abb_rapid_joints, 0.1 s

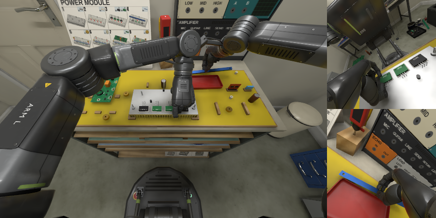R joints 124 42 -113 93 74 -57 58, 640 -212 61, 0 0 -100, 100 0 0, 1, tips 15 39 123, 23 54 124, 6 56 124, -10 43 56, -22 42 50. L joints 105 2 -90 73 128 -104 -100, 412 -43 42, 0 7 -100, 100 4 0, 8, tips 18 -31 106, 19 -63 107, 7 -45 63, -10 -43 56, -22 -42 51. Torso joints 150. Base. Head 0 45. Camera 181 -2 411, 54 0 -84, 0 -100 0
T_ROB_R: MoveAbsJ [123.6,42.2,-113.4,93.0,74.0,-57.4,58.0], vmax, fine, tool0;
T_ROB_R: g_MoveTo 1.5;
T_ROB_R: Set_thumb [15.0,38.7,122.9];
T_ROB_R: Set_index [23.1,54.3,124.0];
T_ROB_R: Set_middle [5.7,56.1,124.0];
T_ROB_R: Set_ring [-9.6,42.9,55.8];
T_ROB_R: Set_little [-21.8,41.8,50.5];
T_ROB_L: MoveAbsJ [105.0,1.9,-89.8,73.3,127.6,-103.6,-100.4], vmax, fine, tool0;
T_ROB_L: g_MoveTo 8.4;
T_ROB_L: Set_thumb [17.6,-30.6,106.2];
T_ROB_L: Set_index [18.9,-62.7,107.2];
T_ROB_L: Set_middle [6.5,-45.4,62.7];
T_ROB_L: Set_ring [-10.1,-43.1,55.7];
T_ROB_L: Set_little [-22.0,-41.7,51.0];
Set_torso [149.6];
Set_base [0.0,0.0,0.0];
Set_head [0.0,45.0];

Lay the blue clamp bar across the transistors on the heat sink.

T_ROB_R: MoveAbsJ [124.5,43.8,-113.2,97.6,72.6,-58.9,60.9], vmax, fine, tool0;
T_ROB_R: g_MoveTo 0.0;
T_ROB_R: Set_thumb [17.2,49.0,118.9];
T_ROB_R: Set_index [22.6,50.9,122.9];
T_ROB_R: Set_middle [6.1,52.1,122.4];
T_ROB_R: Set_ring [-9.7,43.2,55.7];
T_ROB_R: Set_little [-21.1,41.0,51.1];
T_ROB_L: MoveAbsJ [104.9,1.8,-89.9,73.2,127.6,-103.7,-100.5], vmax, fine, tool0;
T_ROB_L: g_MoveTo 0.0;
T_ROB_L: Set_thumb [16.8,-34.7,104.1];
T_ROB_L: Set_index [19.8,-55.9,103.6];
T_ROB_L: Set_middle [6.5,-45.5,62.7];
T_ROB_L: Set_ring [-10.1,-43.3,55.3];
T_ROB_L: Set_little [-21.6,-41.8,51.2];
Set_base [0.1,-0.1,0.0];
